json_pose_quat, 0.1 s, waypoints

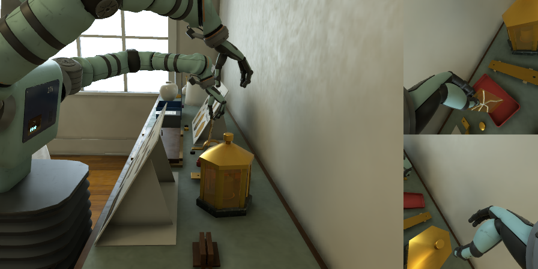R 609 36 365, 0 0 -100, 96 27 0, 59, tips 13 4 104, 18 75 105, 3 75 105. L 596 348 195, -18 5 -98, -94 28 19, 0, tips 13 -34 105, 18 -46 105, 4 -46 106. Base. Camera 485 -775 469, 6 95 -29, 100 -5 3
{"right": {"position": [0.609, 0.036, 0.365], "rotation": [0.003, -0.604, -0.797, -0.001], "gripper": 0.059, "thumb": [0.013, 0.004, 0.104], "index": [0.018, 0.075, 0.105], "middle": [0.003, 0.075, 0.105]}, "left": {"position": [0.596, 0.348, 0.195], "rotation": [0.057, 0.597, -0.796, -0.077], "gripper": 0.000, "thumb": [0.013, -0.034, 0.105], "index": [0.018, -0.046, 0.105], "middle": [0.004, -0.046, 0.106]}, "base": [0.000, 0.000, 0.000]}

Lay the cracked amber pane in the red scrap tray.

{"right": {"rotation": [0.004, -0.604, -0.797, 0.000], "thumb": [0.013, 0.003, 0.104], "index": [0.018, 0.076, 0.105]}, "left": {"position": [0.588, 0.354, 0.160], "thumb": [0.012, -0.038, 0.103], "index": [0.017, -0.042, 0.104], "middle": [0.004, -0.044, 0.105]}, "base": [0.001, 0.001, -0.001]}
